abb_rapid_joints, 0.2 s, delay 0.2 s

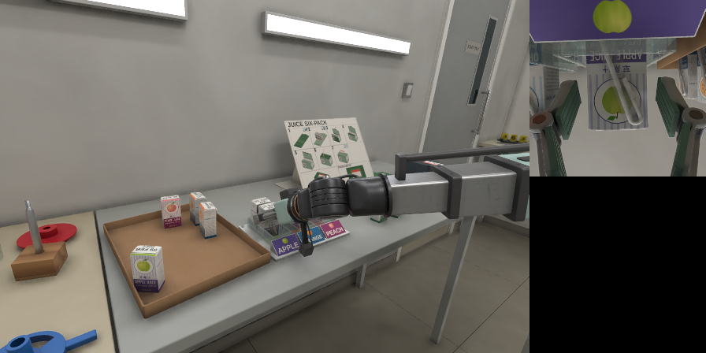R joints 38 81 78 79 -57 -53 -104, 532 -569 66, 1 -85 -52, 100 1 0, 68. Torso joints 641. Base. Camera 906 -25 386, -52 -80 -31, -84 53 3
MoveAbsJ [37.9,80.9,78.2,78.7,-57.3,-52.6,-103.7], vmax, fine, tool0;
g_MoveTo 67.8;
Set_torso [641.0];
Set_base [0.0,0.0,0.0];

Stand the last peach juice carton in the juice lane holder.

MoveAbsJ [38.0,85.2,76.0,76.4,-54.2,-54.8,-108.1], vmax, fine, tool0;
